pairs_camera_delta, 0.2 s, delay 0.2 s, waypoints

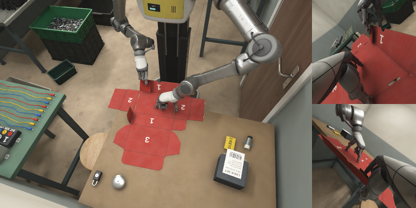R -60 -143 1177, 10 79 61, 8 60 -80, 35, tips 13 16 134, 16 87 135, 7 47 80, -11 43 72. L 56 22 1100, 2 65 76, 98 13 -15, 73, tips 9 11 132, 17 -109 135, 7 -47 80, -11 -43 72. Base. Camera 1808, -7 -53 -84

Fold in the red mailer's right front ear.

R: position x=+5 y=+16 z=-21 rotation rx=-0.2 ry=+0.3 rz=-0.6 grip=-1 thumb thumb_x=+0 thumb_y=+0 thumb_z=+0 index index_x=+0 index_y=-1 index_z=+1 middle middle_x=+0 middle_y=+0 middle_z=+0 ring ring_x=+1 ring_y=+0 ring_z=+0 | L: position x=+2 y=+4 z=+9 rotation rx=+0.4 ry=+0.7 rz=-0.2 grip=-14 thumb thumb_x=+1 thumb_y=-5 thumb_z=+1 index index_x=+3 index_y=+11 index_z=+3 middle middle_x=+0 middle_y=+1 middle_z=+1 ring ring_x=+0 ring_y=+0 ring_z=+0 | base forward=+0 left=+0 turn_left=+0.0
